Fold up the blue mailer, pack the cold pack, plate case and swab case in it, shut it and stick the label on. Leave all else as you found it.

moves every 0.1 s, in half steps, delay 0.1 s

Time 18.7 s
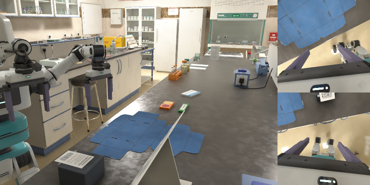C517 R394591470500600500433500426128e332537429 L451604544500600500433500426128e414548609

hold
R500496500 L500496500
R500484500e500484500 L500484500e500484500
R500468500e500466500 L500468500e500468500
R500456500e500458500 L500456500e500456500
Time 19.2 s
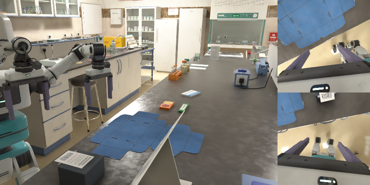C517 R394589470500600500433500426128e332536429 L451601544500600500433500426128e414546608

R500448500e501456503 L500448500e498454499
R500450500e501456503 L500450500e498454499
R500458500e500458500 L500458500e500458500
R500460500e500458500 L500460500e500458500
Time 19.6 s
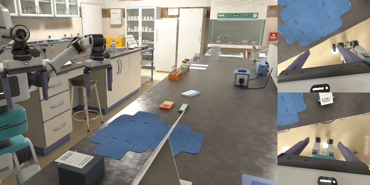C517 R394578470500600500433500426128e332526429 L451590544500600500433500426128e414536608

R500460500e500458500 L500460500e500458500
R500458500e500458500 L500458500e500458500
R500458500e500460500 L500458500e500458500
R500464500e501462498 L500464500e502462501
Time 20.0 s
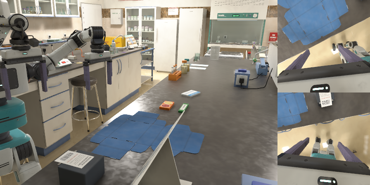C517 R394570470500600500433500426128e332517429 L451582544500600500433500426128e414527608

R500478500e500466496 L500478500e503470504
L500492500
hold
hold
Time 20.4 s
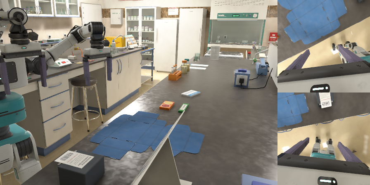C517 R394565470500600500433500426128e332510429 L451577544500600500433500426128e414521609

hold
hold
B500500501
B500500505
B500500511
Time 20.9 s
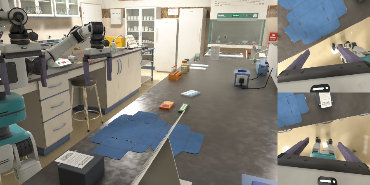C517 R394565470500600500433500426128e332510429 L451577544500600500433500426128e414521609

B500500518
B500500525
B500500533
L499500502 B500500539
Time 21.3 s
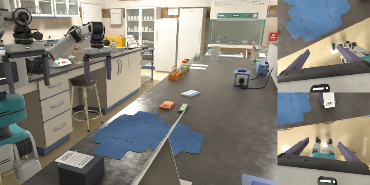C517 R396565474500600500437500422128e337510430 L450577551500600500437500422128e409521614

B500500545
B500500551
R502500501 B500500557
B500500561
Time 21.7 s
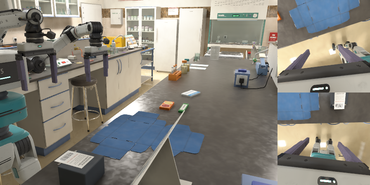C517 R402565485500600500448500415128e350510433 L444577569500600500448500414128e396521625

L499500502 B500500566
B500500570
R499498502 B500500574
B500500577
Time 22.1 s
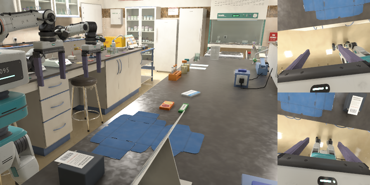C517 R409565503500600500466500406128e367511442 L433577593500600500467500406128e374521639

B500500579
L499500502 B500500581
B500500582
B500500583
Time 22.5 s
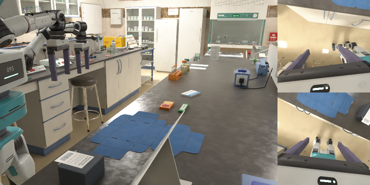C517 R411565525500600500490500401128e385510456 L412577619500600500490500400128e344522650

B500500583
B500500582
B500500581
B500500580
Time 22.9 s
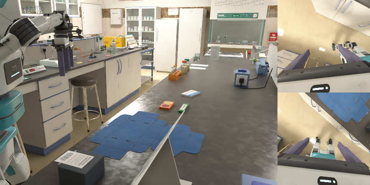C517 R407565549500600500515500401128e400510475 L385577640500600500516500401128e311522652

B500500577
B500500574
B500500570
B500500566
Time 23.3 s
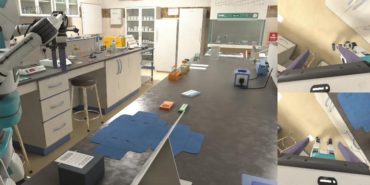C517 R398565569500600500538500408128e408510496 L355577653500600500538500408128e281522647

B500500562
L503500499 B500500557
B500500551
B500500545
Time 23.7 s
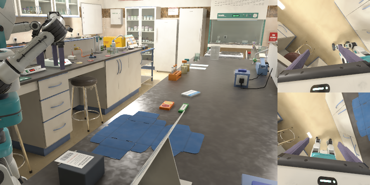C517 R388565584500600500555500417128e412510514 L329577657500600500555500417128e258521638

R501500498 B500500539
B500500533
B500500526
B500500519
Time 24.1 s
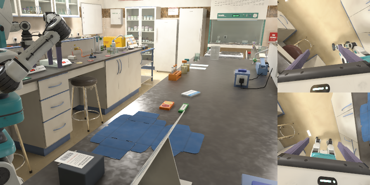C517 R380565592500600500565500424128e412510526 L313577658500600500565500424128e244521630

B500500512
R503500499 L503500499 B500500506
B504500501
B513500500
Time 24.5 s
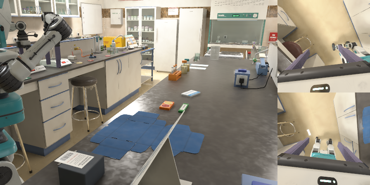C517 R377564594500600500568500427128e412510529 L307577658500600500568500427128e240521626

B523500500
B532500500
B541500500
B548500501
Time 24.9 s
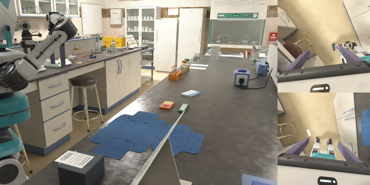C517 R383564600500600500568500427128e419510535 L314577664500600500568500427128e247521633

B555500501
L501500503 B560500501
B564500501
B566500501
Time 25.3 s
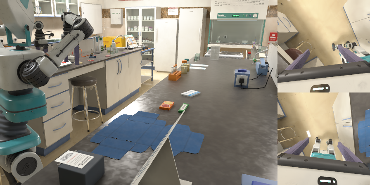C517 R401564617500600500568500427128e436510552 L331577680500600500569500427128e264521648

B567500501
B567500501
B565500500
B562500500
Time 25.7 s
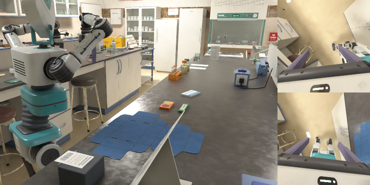C517 R422565637500600500568500427128e458510572 L352577700500600500569500427128e285521668

B558500501
R498500499 B552500501
B545500501
B537500500
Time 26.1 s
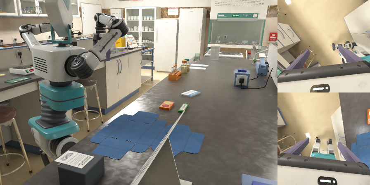C517 R439565653500600500569500427128e477510590 L369577716500600500569500427128e304521686

B529500500
B519500500
B510500500
hold
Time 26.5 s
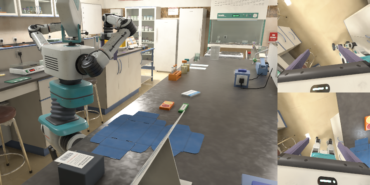C517 R450565664500600500569500427128e486511599 L380577726500600500569500428128e313521695

hold
hold
hold
hold
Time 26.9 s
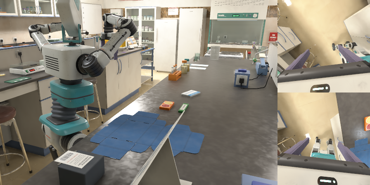C517 R451565664500600500569500427128e487511600 L381577727500600500569500428128e314521695

B500500498
B500500491
B500500482
B499500474
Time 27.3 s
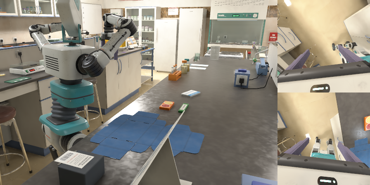C517 R451565664500600500568500426128e487510599 L382577727500600500568500427128e315521696

L503500499 B499500466
B499500458
R501500498 B499500450
L502500501 B499500443
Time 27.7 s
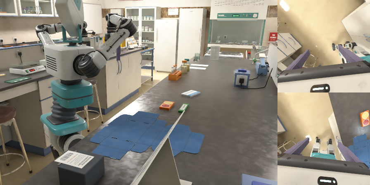C517 R457565658500600500561500421128e487510589 L393577727500600500562500421128e326521703

B499500438
B498500433
B498500428
R501500498 L501500498 B498500424
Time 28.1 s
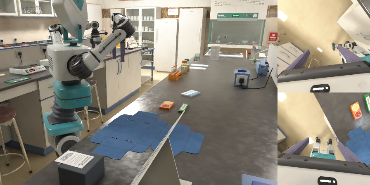C517 R467565645500600500546500411128e484510570 L417577724500600500547500412128e347521713

B498500422
B498500420
B498501419
B498501419
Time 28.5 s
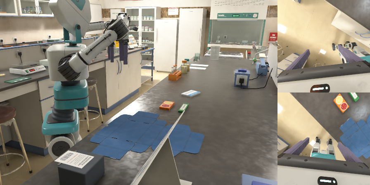C517 R477565625500600500524500403128e475511548 L447577714500600500525500403128e377520720

B499500420
B499500422
B498500426
B498500430
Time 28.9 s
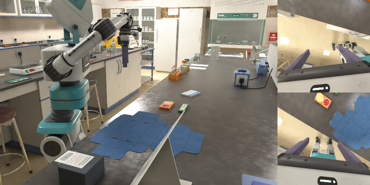C517 R482565603500600500500500400128e462511529 L475577696500600500500500400128e408520719

B499500434
B499500439
L502500501 B499500446
R499500502 B499500453
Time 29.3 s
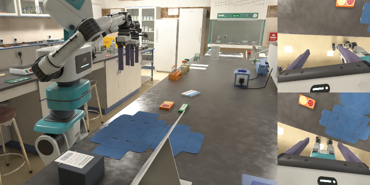C517 R481565581500600500477500403128e447511516 L496577674500600500477500403128e433520713

B499500460
L499500502 B499500468
B499500477
L499500502 B500500485
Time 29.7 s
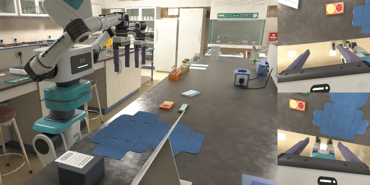C517 R479565570500600500465500406128e436511509 L505577660500600500465500406128e447520706

R501500503 L499500502
hold
hold
hold
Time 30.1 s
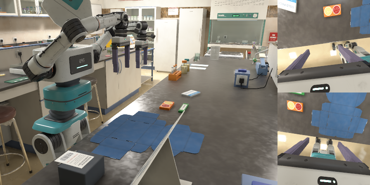C517 R479565568500600500462500407128e434511508 L507577657500600500462500407128e450521705

L500500500
hold
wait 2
L500502500498498499500
L502504501496494500500
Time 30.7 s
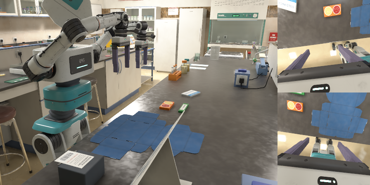C517 R478565568500600500462500407128e434511508 L507577657500600500463500407128e450521705

L504508502493492501500
L504510502491488500500
L504514500487484500500e492524516
L504518497484482501500e491530518
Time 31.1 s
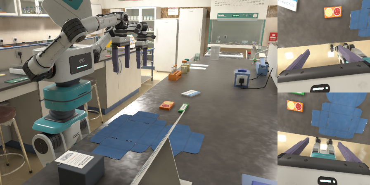C517 R478565568500600500462500407128e434511508 L507578657500600495469495405128e450524707

L506522494481480501500e494538520
L508526489478478502500
L511528479476478503500
L511530470474478507500e506556514
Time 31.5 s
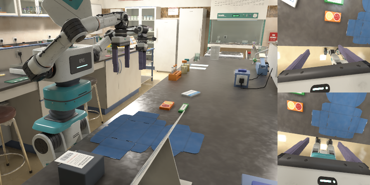C517 R478565568500600500462500407128e434510508 L509583656501598481483481403128e448533712

L512530461473478508500e513558509
L514530448473478508500e517564507
L516526436472480510500e527568501
L513524423473484513500e535564494
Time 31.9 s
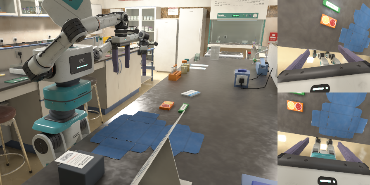C517 R478565568500600500462500407128e434511508 L511590647501592461501461408128e450546714

L513522412475488514500e542562484
Re498498499 L513520403476494515500e552558473
L512520396480500517500e565550462
L511522384485508515500e578544446
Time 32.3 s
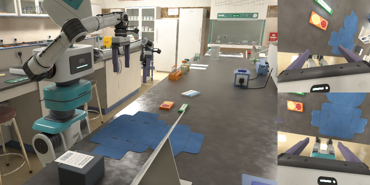C517 R478565568500600500462500407128e434510508 L514595629496583444515445418128e460560711

L510530387494516511500e583536433
L508534395502520505500e581524423
L504534403508524502500e574512419
L499532407513526498500e572496411
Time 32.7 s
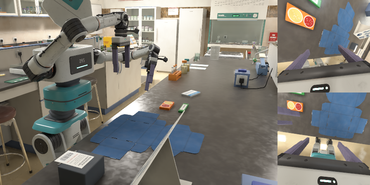C517 R479565568500600500462500407128e434510508 L516601605482579441511442419128e478568696

L498528413516526495500e564484409
L498522422519524490500e555474409
L500518432523522487500e545466411
L502516440525520484500e536458415
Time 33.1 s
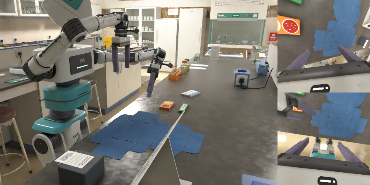C517 R479565568500600500462500407128e434510508 L516607587474585454495451413128e493565676

L506510449524520481500e528456417
L510504460524518481500e518454423
L514502469524514481500e511452427
L515500476522510480500e506456438
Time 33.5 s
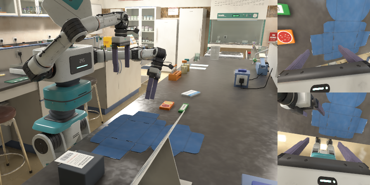C517 R478564568500600500462500407128e434510508 L518609574480595477474472408128e499555657

L517494480519510481500e500458448
L516490486517508482500e498460452
L516492491515506485500e496470460
L514492491511504488500e496478469
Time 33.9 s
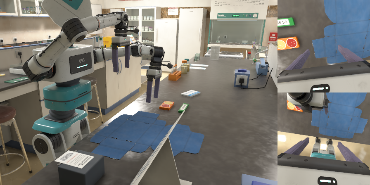C517 R478565568500600500462500407128e434510508 L521609570493600493464491407128e500546644

L510492494507502490500e497484480
L505496498506502494500e498490487
hold
hold
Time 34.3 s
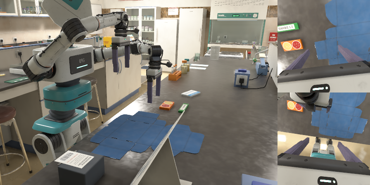C517 R478565568500600500462500407128e434510508 L523607568500600500462500408128e499542639

hold
R506522463500500500460 L507512499498500499460
R512546422500500500460 L514524496498500499460
R514554405502500501460 L517530493500500500460
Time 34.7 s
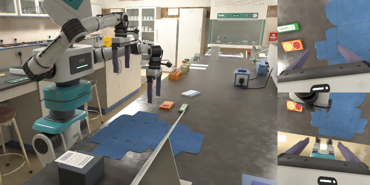C517 R479566565500600500462500407128e434511506 L524608569500600500461500408128e499543639

R513554407500500500500 L516530495
R513552412 L515530497500500500460
R513552412498500499460e477528445 L515530497500500500460
R512554409500500500460e475528448 L514532496500500500460
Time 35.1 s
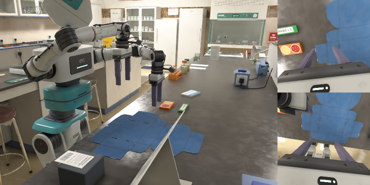C517 R482578545500600501462501407088e431520490 L528615567500600500462500408067e499547637

R512554409499500502460 L512530495498500499460
R514552410497500501460 L512530495498500499473
R515552411498502499472 L514532496
R514552410 L512530495
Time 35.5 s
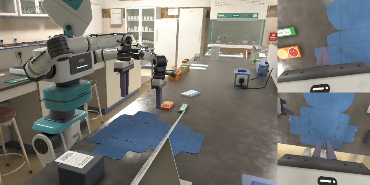C517 R484589527500600500462500407018e426527479 L530621567500600499461500408000e500550635

R512552409 L510530494
R512552409e477528470 L509528496
R514552410e481526476 L509526496
R513554412e484532478 L506522497
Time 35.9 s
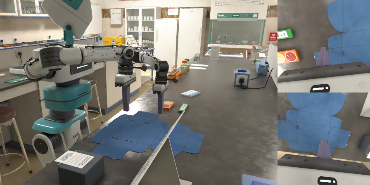C517 R487601507500600500462500408000e421535471 L533627566500600500461500408000e500554633

R513554412e487532482 L505520496
R514552410e491528486 L505516496
R514554413e494528490 L504514497
R516566423 L503512499
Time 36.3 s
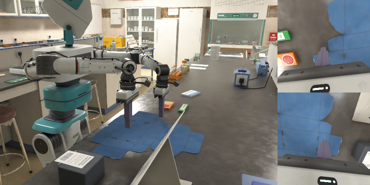C517 R491614485500600500462500408000e418542467 L534633565500600499461500408000e500557631

R520574436 L501510498
R521572457 L503508499
R518564478 L503508499
R515546492 L501508498
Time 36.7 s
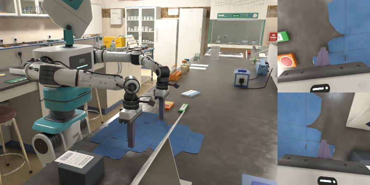C517 R494629471499600501462500408000e421550467 L535635564500600499461499408000e499558630

R510530498 L501506498
hold
R502508501
hold
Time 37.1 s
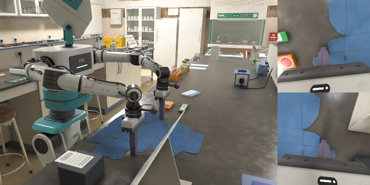C517 R496635470500600500462500408000e423554468 L535636564500600499461500408000e499558630

hold
R506506510 L497502485
R509502516 L493500474
R510502519 L495500479
R505498512 L499496493e500492496
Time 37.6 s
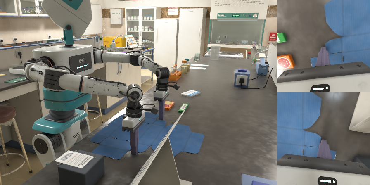C517 R497635471500600499461499408000e424554469 L534636561500600500461500408000e499559627

R505482512e500498500 L499480497e499482497
R505462512e503476504 L496460491
R508448520 L491448482
R508454523 L490456481
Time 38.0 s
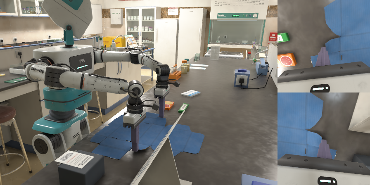C517 R498630472500600499461499408000e424552469 L534630560501600500462500408000e499555627

R497506496 L500508504
R486556470 L512556529
R492554480 L509554518
R503518508 L499518493
